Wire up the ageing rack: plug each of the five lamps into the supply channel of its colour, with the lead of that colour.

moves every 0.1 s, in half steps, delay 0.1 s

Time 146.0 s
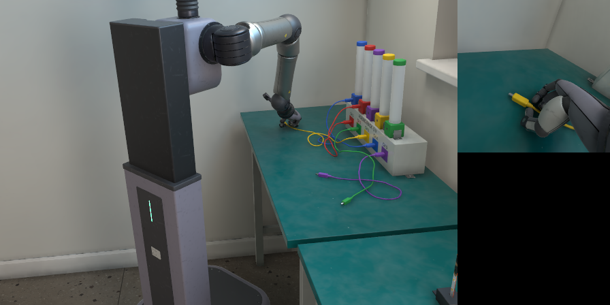C522 R551664709475586545588500548007t515526590i515553592m505537562r492534556e546559649

R498500501
Ri500495500
Rt499502500i500495500
Rt499502500i500495500
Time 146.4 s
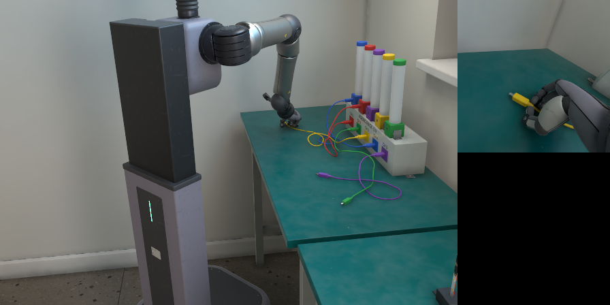C522 R551664709475586545588500548000t515530590i515547592m505537562r492534556e546559649

Rt499499500i500499500
Rt500503499i501497498m500500499r500500499
Rt500506497i501494496m500500497r500500497
Rt500507497i501493496
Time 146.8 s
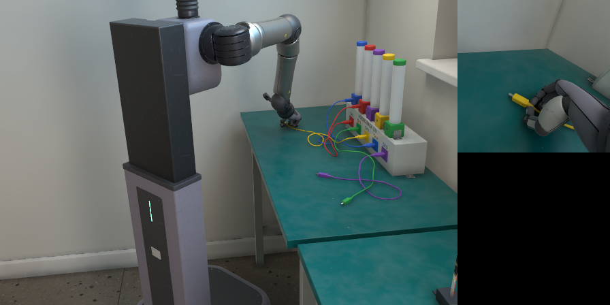C522 R551664709475586545588500548000t515530590i516546592m506537562r492534555e546559649

Rt500505498i501495498m500500497
R500494500t500503499i501497499m500500497r500500498
R500488500t500502499r500500498
R499480498t500503499m500500497r500500498
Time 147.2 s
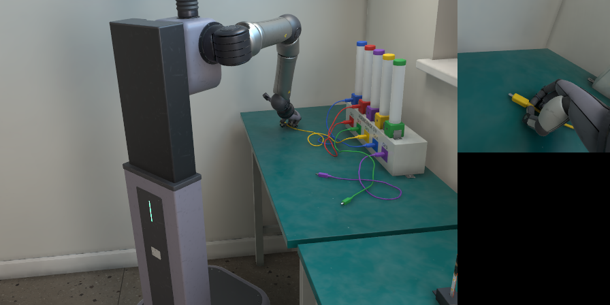C522 R551664709475586545588500548000t515530590i516545592m506537558r492534552e546559649

R499472496r500501498
R501468496m500500499
R501470496
R501480496
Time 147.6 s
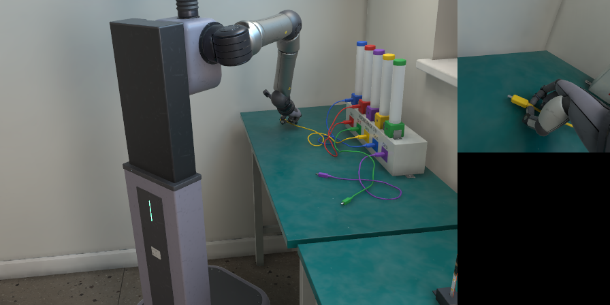C522 R552659709476586545588500548000t515530590i516545592m506537556r492535550e546554648

hold
hold
R498498501
R498498501
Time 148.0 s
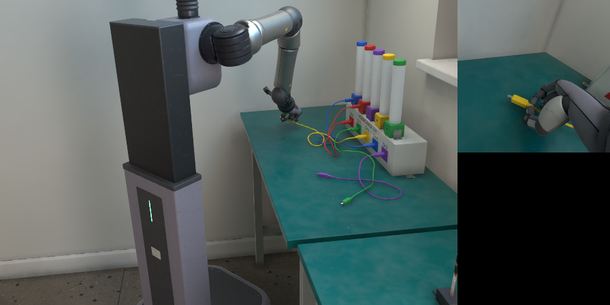C522 R552657708475586545588500548000t515530590i516545592m506537556r492535550e546553648

hold
R498488501
R498472501
R498444499500502500500
R499416496500504500500
R504398484500514500500
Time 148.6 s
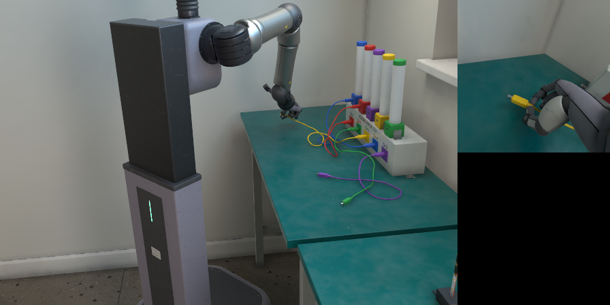C522 R552653708476586545588500548000t515530590i516545592m506537556r492535550e546549647

R511390466500530500500
R520398445498548499500i500496498
R526412429498562499500t500504498
R533426414498572499500t500505498i500495498m500500499r500500499
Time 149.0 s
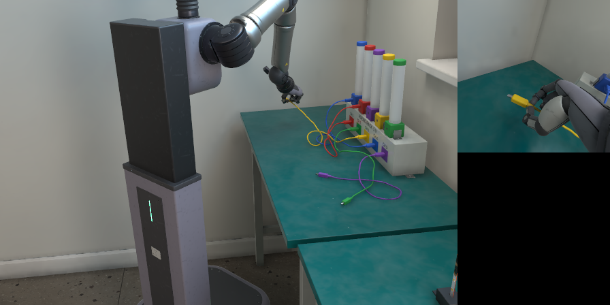C522 R554636704482586548594500534000t515530590i516545592m506537556r492535550e541532644

R538438405498576499500t501506497i501494497m500500498r500501498
R543450399498576499500e447444487
R546460392496576501500t501507497i502493496m500501498e459456486
R546470388496578501500r500500499
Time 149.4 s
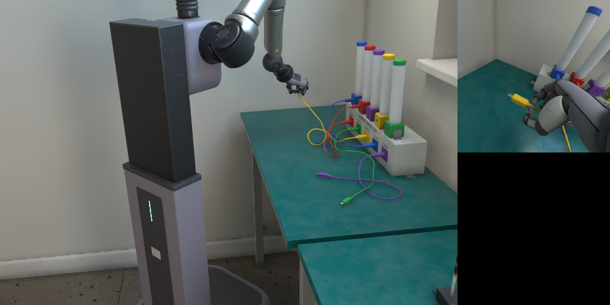C522 R562624687507586550599500487000t515530590i516544592m506537554r492536548e530517641

R550478385496578501500
R551486381496578501500
R552494378498578501500
R553500376498576501500
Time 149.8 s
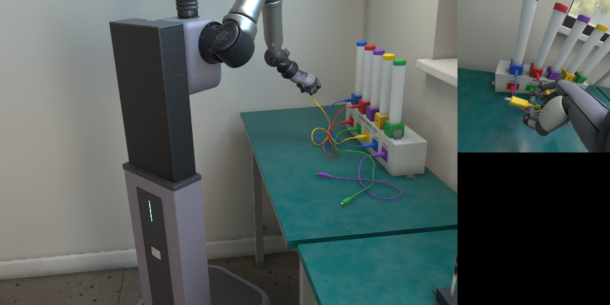C522 R571620667527587541583500445000t514531591i519544592m506538553r492536547e530513637

R553506376498576501500
R553514376497574503500
R552520378497574503500
R553530380499572502500t501505498i497496498
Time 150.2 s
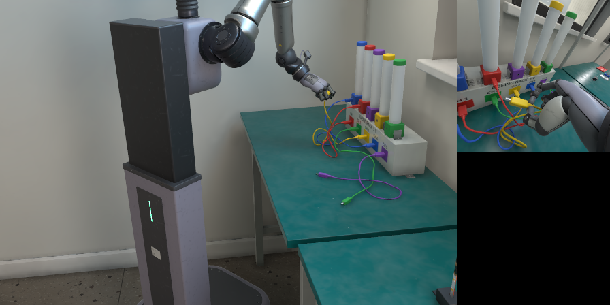C522 R580621647539588527556501417000t514531591i520544592m506538553r492536547e536514634

R551538381499570502500t501504498i497498498m500499501
R554542392498562501500i498497498m500499502r500500501
R558542410498552501500r500499502
R558536439498538501500m500500502
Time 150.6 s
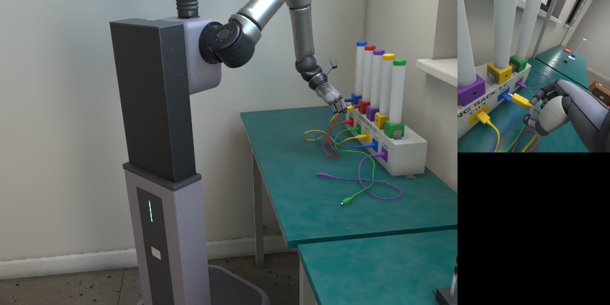C522 R590627627545589509518501402000t514531591i516545592m506537554r492536547e547520628

R553528467
R538516488
R520506499
R506500500
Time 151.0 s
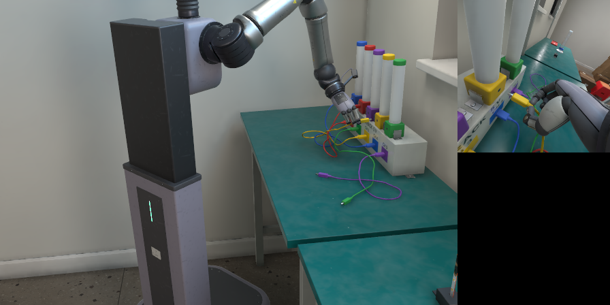C522 R600633618545589500501500400000t514531590i516545592m506537556r492535549e555527624

hold
Rr500500501
hold
hold
hold
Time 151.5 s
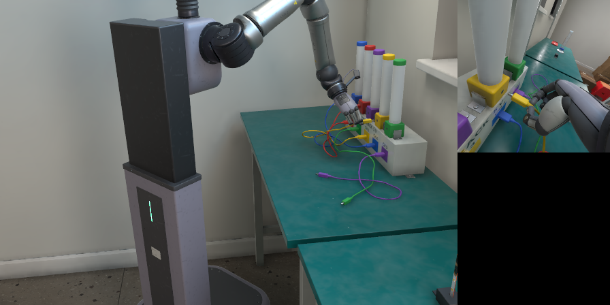C522 R601633618546589500501500400000t514531590i516545592m506537556r492535550e556527624

R497498503
hold
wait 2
R502500501500502500500
R509502502500504500500
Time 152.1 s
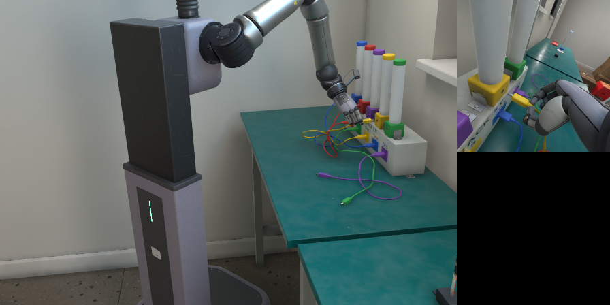C522 R601633619546589500501500400000t514531590i516545592m506537556r492535550e556528624

R511502501
R509502502
R509500502
R509498502
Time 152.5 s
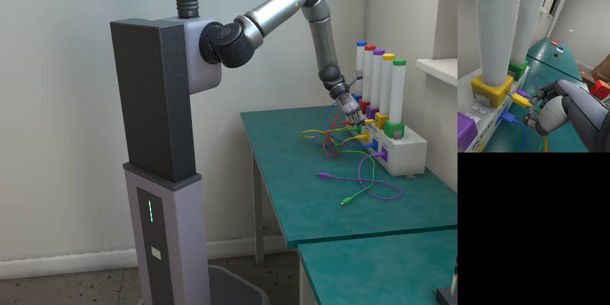C522 R603634619546589500499500400000t514531590i516545592m506537556r492535550e557529624

R509494502
R507492502
hold
R502496501
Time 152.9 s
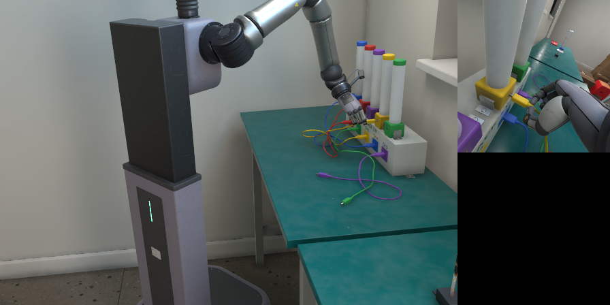C522 R604633619545589500499500400000t514531590i516545592m506537556r492535550e557529623

Rt501505498i500495497m500500499r500500499
Rt502506498i501494497r500501498
R502498499m500500498
Rt502507497i502493496
Rm500500498r500501499
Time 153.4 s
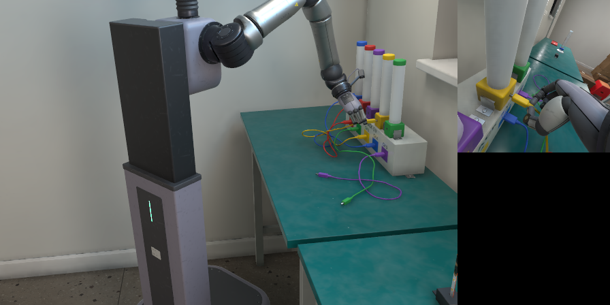C522 R604633619546589500499500400000t514531591i517545592m506537554r492536548e557529623

R506498500
R509496504
R514496505
R518496505
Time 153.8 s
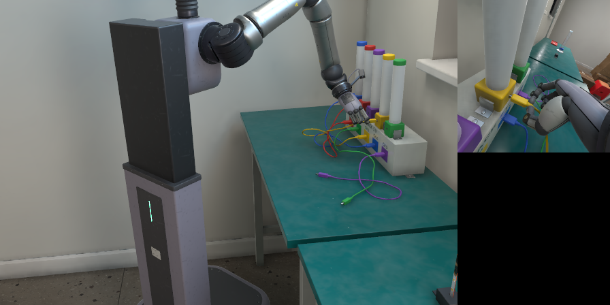C522 R604633619545589499499500400000t515531591i519545592m506537553r492537547e557529623

R520498505
R520498505
R519498507
hold
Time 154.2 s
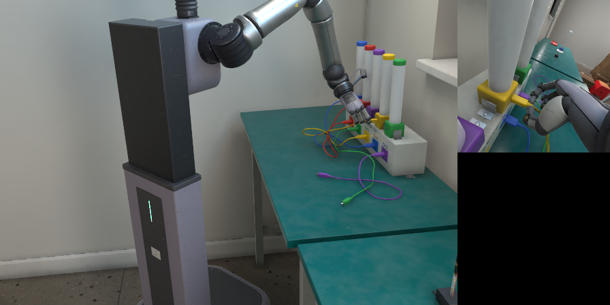C522 R605633619545589499499500400000t514531590i519545592m506537553r492537547e558530622

hold
hold
R519498509
hold
R522496511
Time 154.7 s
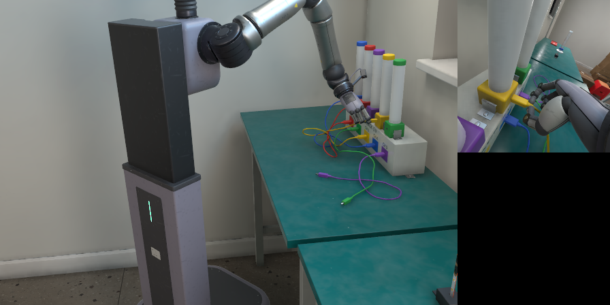C522 R605633619545589499499500400000t514531590i519545592m506537553r492537547e558530623

hold
hold
hold
R509498504
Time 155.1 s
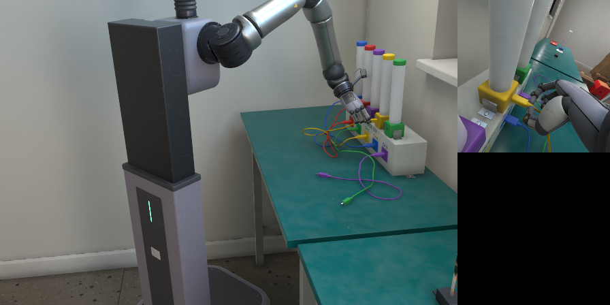C522 R605633619545589499498500400000t514531590i519545592m506537553r492537547e558530623

R496498501i498493496
R494498502t501504498i498496497m500500502r500499501
R494500500t501499499i498502498m500499506r500499504
Rt501495500i499508500m500499508r500498507
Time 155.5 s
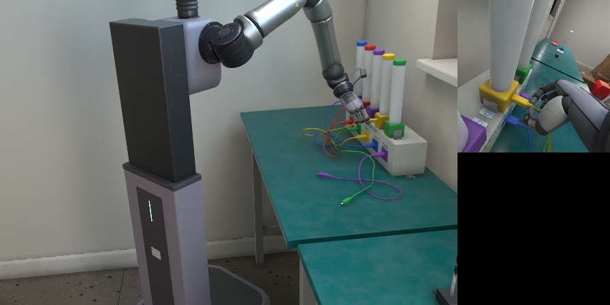C522 R606633619546589500499500400000t514531590i516545592m506537554r492536548e558529623

Ri499508500m499501506r500498506
Rt500495501i498507501m499500504
Rt500498500i499503500m500500502r500499502
Rr500500501
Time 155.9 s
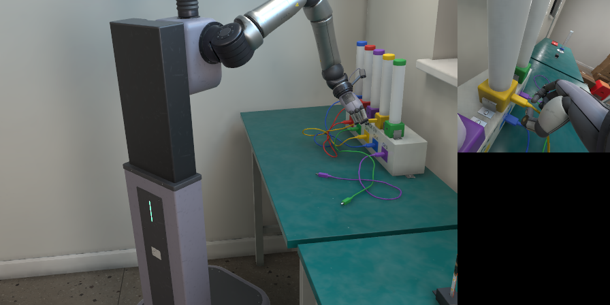C522 R605633619546589500499500400007t515525591i515554592m505537561r492534555e557529623

R496496501t499496500i499503500
R490484501t499488501i499512500e490486503
R482472501501500502500t498483504i498518504e484472496
R466462499501500512500
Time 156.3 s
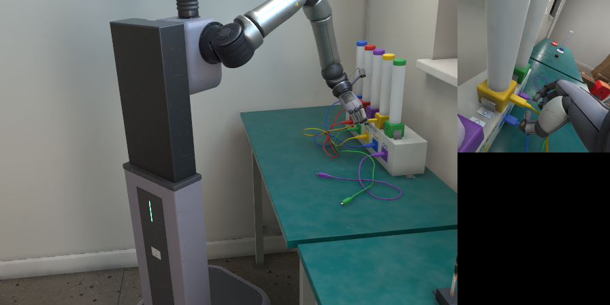C522 R604631619545589500500500400023t514515592i513564593m505536562r492534555e556527623

R453462496500500523500t499490502
R445472494501500533500i500503500
R443486495500500539500
R445494496500500539500
